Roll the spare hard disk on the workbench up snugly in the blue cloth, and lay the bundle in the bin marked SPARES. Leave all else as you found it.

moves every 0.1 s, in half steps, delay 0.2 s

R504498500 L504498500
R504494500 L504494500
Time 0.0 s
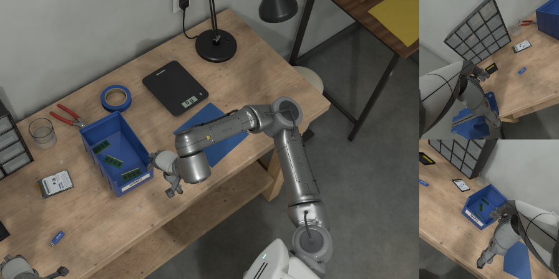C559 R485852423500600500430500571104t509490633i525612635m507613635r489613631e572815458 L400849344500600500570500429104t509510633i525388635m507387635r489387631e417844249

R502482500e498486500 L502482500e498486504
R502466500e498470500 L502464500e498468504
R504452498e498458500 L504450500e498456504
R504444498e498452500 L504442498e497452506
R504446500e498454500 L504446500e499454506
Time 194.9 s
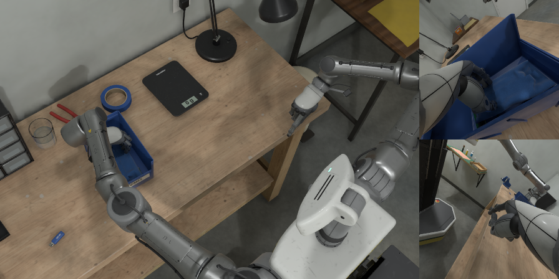C559 R601879496487598488427482434000t527586602i531618632m505543571r490541564e686794476 L441889464497600498418496442045t514475635i525414635m507414635r489414631e466820382

Lt502488500
Lt502491499
hold
Lt500497500
Lt500499500
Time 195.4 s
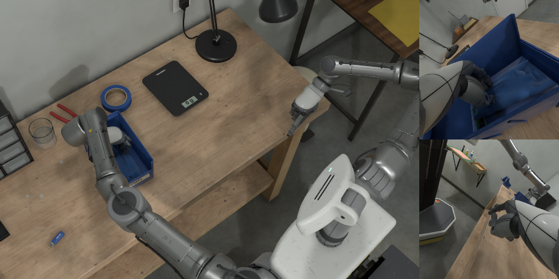C559 R601879496487598488427482434000t527586602i531618632m505543571r490541564e686794476 L441889464497600498418496443024t517460634i525419636m506420635r489421631e466820382

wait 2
L503492494
L503482494
L503468494
L505454491502500500500
L505436489
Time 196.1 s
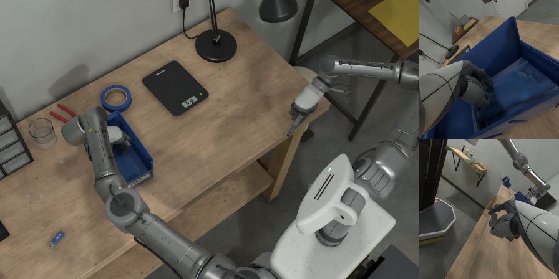C559 R600879496487598488427482434000t527586602i531618632m505543571r490541564e686794476 L441886464497600497418496443022t517459634i525421635m506420635r489421631e464819380

L505422487502500498500
L503410488502500496500
L503406490502500496500
L503410490504500496500
L505422489e493462493
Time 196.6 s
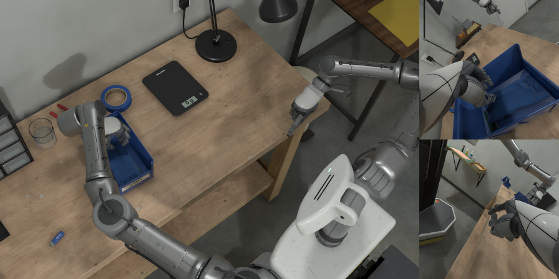C559 R601879496487598488427482434000t527586602i531618632m505543571r490541564e686793476 L442866462498600499418498443022t517459634i525421635m506420635r489421631e457810373

L503440492e500468500
L501460492500500498500e503476506
L501480494
hold
hold
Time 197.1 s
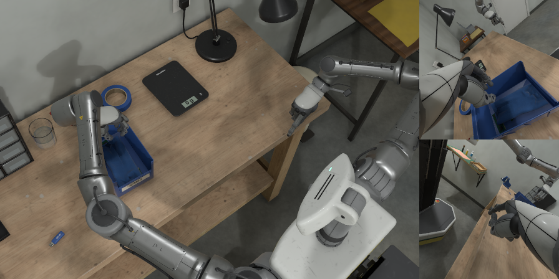C559 R601879495487598488427482434000t527586602i531618632m505543571r490541564e686794476 L442853461500600500418500442022t517459634i525421635m506420635r489421631e455804370

L502500496
hold
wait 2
L500500498
hold
hold
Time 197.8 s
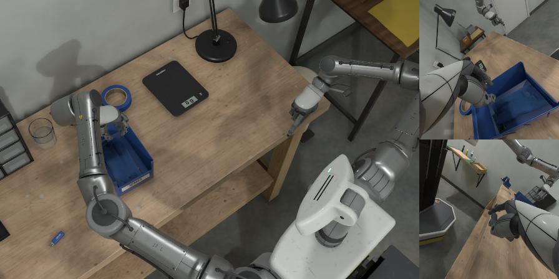C559 R601879496487598488427482434000t527586602i531618632m505543571r490541564e686794476 L442853461500600500418500442022t517459634i525421635m506420635r489421631e456803371

hold
L507494487t498514500i500505500m500505500r500504500
L512490477t497518500i500501500m500502500r500501500
L518486462t497518500i500497500m500497500r500496500
L525482451t498513500i500492500m500492500r500492500
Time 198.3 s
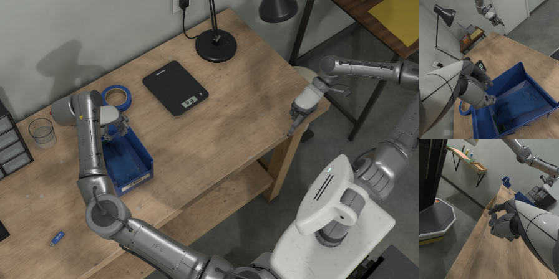C559 R601879496487598488427482434000t527586602i531618632m505543571r490541564e686794476 L443852460500600500418500442030t515470634i525424636m506423635r489423631e454803368

L532478440t498511500i500490500m500490500r500490500
L539474432t498511500i500489500m500490500r500490500
L541474427t498511500i500489500m500489500r500489500e474488424
L539472428t498511499i500490500m500489500r500489500e479484430
L535476434t498511499i500490500m500489500r500489500e484486441
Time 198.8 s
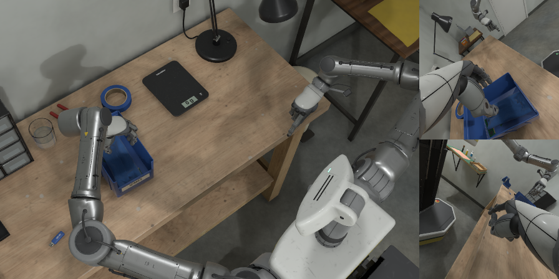C559 R601879496487598488427482434000t527586602i531618632m505543571r490541564e686794476 L452847445499600500418499442065t512490634i525408636m506408635r489408632e446802348

L530480445t498511500i500490500m500490500r500490500e489492453
L522482460t498510500i500489500m500490500r500490500e494490464
L513490472t499509499m500490500r500491500
L507494485i500495499r500493500
hold
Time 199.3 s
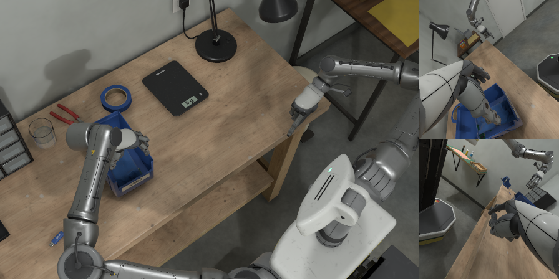C559 R601879496487598488427482434000t527586602i531618632m505543571r490541564e686793476 L459842433499600500418500442100t509507634i525390636m506391636r489390632e443798335

L502498496
hold
hold
hold
hold
L498498498
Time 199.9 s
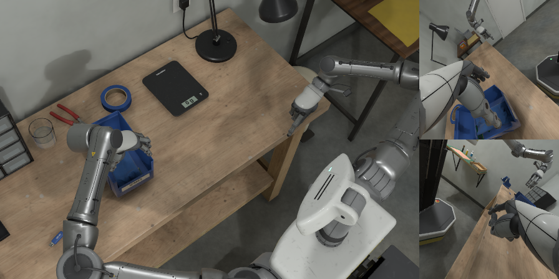C559 R601879496487598488427482434000t527586602i531618632m505543571r490541564e686793476 L460842433500600500418500442104t509510633i525388635m506388635r489387632e443798334

hold
hold
hold
hold
hold
hold
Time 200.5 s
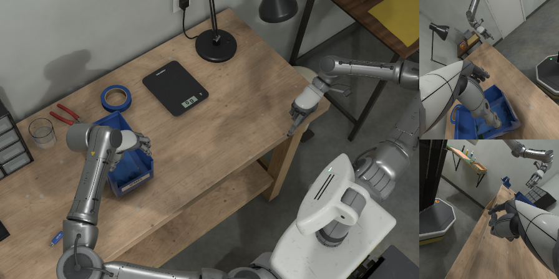C559 R601879496487598488427482434000t527586602i531618632m505543571r490541564e686793476 L459842433500600500418500442104t509510633i525388635m506388635r489387632e443798335

hold
hold
hold
hold
hold
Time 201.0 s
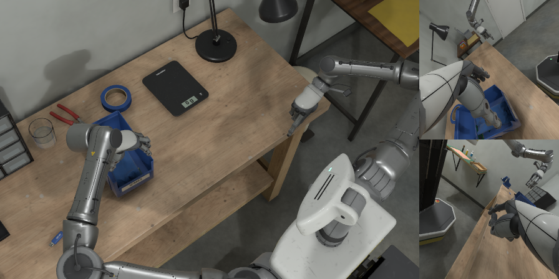C559 R601879496487598488427482434000t527586602i531618632m505543571r490541564e686793476 L459842433500600500418500442104t509510633i525388635m506388635r489387632e443798335

done
